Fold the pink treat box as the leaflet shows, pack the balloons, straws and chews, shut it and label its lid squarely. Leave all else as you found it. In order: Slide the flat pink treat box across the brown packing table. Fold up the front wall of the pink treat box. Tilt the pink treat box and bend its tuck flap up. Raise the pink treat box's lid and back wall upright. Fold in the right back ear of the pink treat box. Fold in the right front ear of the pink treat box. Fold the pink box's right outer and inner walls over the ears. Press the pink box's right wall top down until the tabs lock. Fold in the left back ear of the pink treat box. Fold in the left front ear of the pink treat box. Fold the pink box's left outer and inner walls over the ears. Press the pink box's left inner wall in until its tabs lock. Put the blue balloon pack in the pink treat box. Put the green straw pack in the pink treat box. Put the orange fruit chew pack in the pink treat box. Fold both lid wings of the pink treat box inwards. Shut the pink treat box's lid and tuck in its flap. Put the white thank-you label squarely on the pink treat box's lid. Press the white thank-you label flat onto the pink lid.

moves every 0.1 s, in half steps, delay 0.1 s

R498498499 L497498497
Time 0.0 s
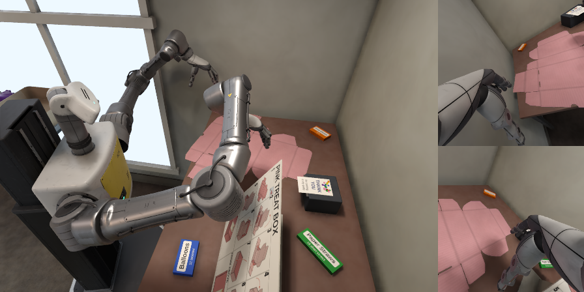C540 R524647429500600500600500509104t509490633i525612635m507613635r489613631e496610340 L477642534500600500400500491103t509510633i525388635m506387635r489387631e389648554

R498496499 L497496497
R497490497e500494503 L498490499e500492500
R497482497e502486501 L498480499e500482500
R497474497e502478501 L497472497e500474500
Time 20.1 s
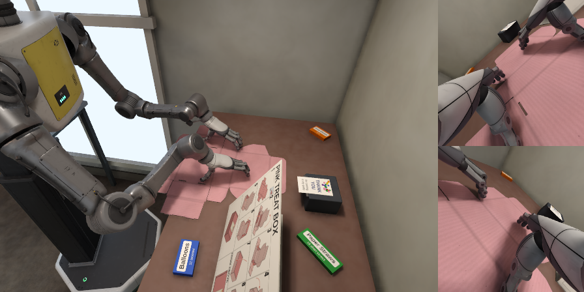C540 R502692427505600501599495514104t506460614i525643612m507643612r488643608e425641349 L497692475506600498407506537103t506540614i525358612m507357612r488357608e389655509

hold
hold
R500510497500500500500 L480464499498500496500
R500516497499500504500 L463432497495502493500t500499501i500501502m500502502r500502502
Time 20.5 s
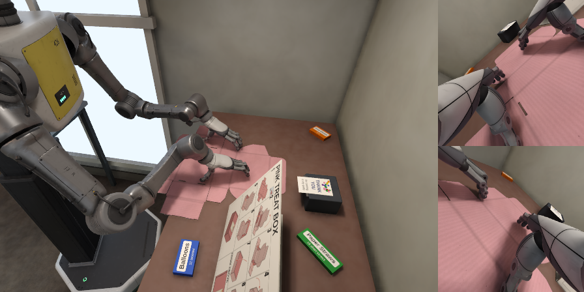C540 R502693427504600501599496514104t506460614i525643612m507643612r488643608e425641349 L496690475506600498408506538103t506538615i525358612m507357612r488357608e388655510

R500520497499500507500 L450440497495502490500t500498502i500505505m500505505r500505505
R498520499500500506500 L446472496495504490500t501494504i500508508m500509508r500508508
L446494493495504493500t501492508i500510509m500510509r500510509
R498516496 L448498493495506493500t501489509i500511509m500511509r500511509
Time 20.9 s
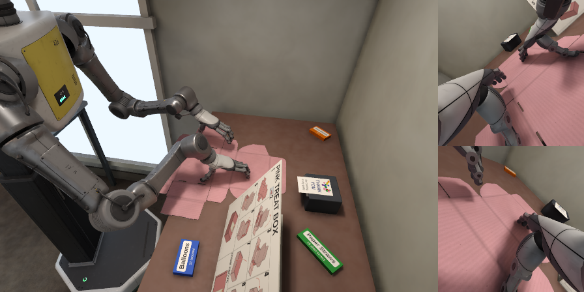C540 R501694428499600500599501514104t506460614i525643611m506644610r488643608e427640350 L486682474512599495409513539103t506533620i525366620m507366620r489365616e378658512

R498516496500500500500i500499500m500498503 L450498494495506493500t501488507i500511509m500511509r500511509
L449498496495504493500t501489505i500511508m500511508r500511508
L449498496495504493500i500511507m500511507r500511507
Ri500499501m500497504 L450498494496504492500i500511506m500511506r500511506
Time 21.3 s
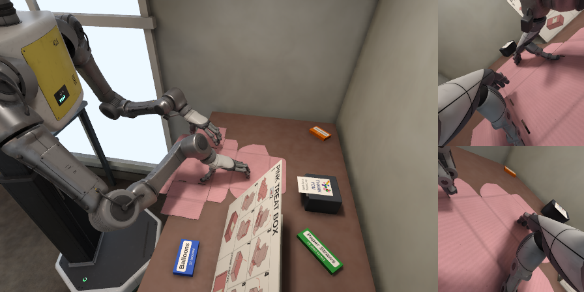C540 R502694428499600500599501515104t506460614i525643611m506644611r488643608e427640350 L476681473518598491411520542103t508519629i525380631m507380631r489379627e365659514

L448498493496504492500t500498500i500511505m500511504r500511504
L448498493495504493500t500497501i500511503m500511502r500511502
L450498494495506493500t501494503i500511501m500511501r500510501
Rm500496504 L450498494495506493500t501493504i500510500m500510500r500509500
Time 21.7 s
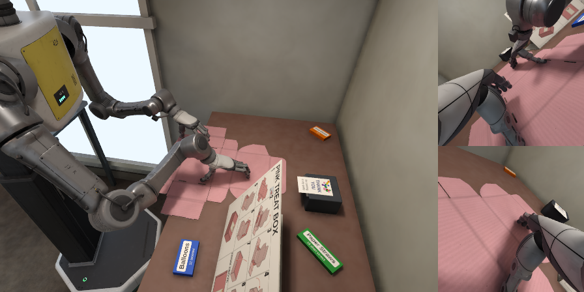C540 R502694428499600500599501515104t506460614i525642612m506644611r488643608e427640351 L465681471523597488414526544103t508515631i525395636m506394635r489394631e353659515

L450498494496504492500t501491503i500509500m500505500r500506500
L450498494496504492500t501490502i500504500m500505500r500505500
L448498493495504493500t502490501i500503500m500504500r500505500
L450500494495506493500t502491500
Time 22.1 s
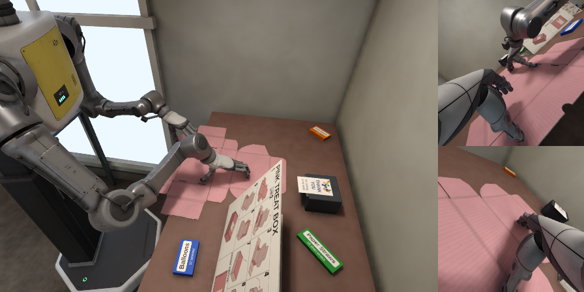C540 R502694428499600500599501515104t506460614i525642612m506644611r488643608e427640351 L455680470528595484417532546084t510502634i525403636m506402635r489402631e340657516

Rm501495504 L450500494496506492500t500499500i500499500m500501500
L450498494496504492500t500493501i500505500m500504500
L451504493495504493500t500499500i500501500m500501500
L457512495495504493500t500497500
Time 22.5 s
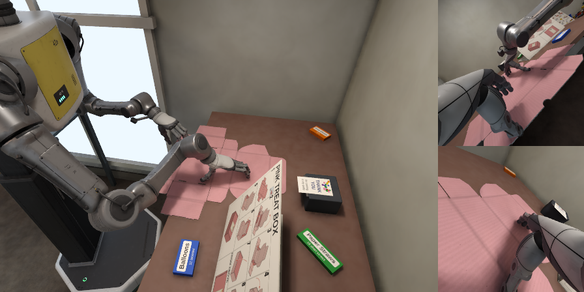C540 R502694427499600500599501515104t506460614i525642612m507644611r488643608e427640351 L445680468533592481421538548074t511496635i525406636m506405635r489403631e328653518

Rm500495505 L474528496t500499499
Rt500502502 L493542496498502499500t500498500i500501500m500501500
Rm500494505 L505548497t500489500i500507500m500503500e501502490
L511544496t500499500i500499500m500499500e508506488
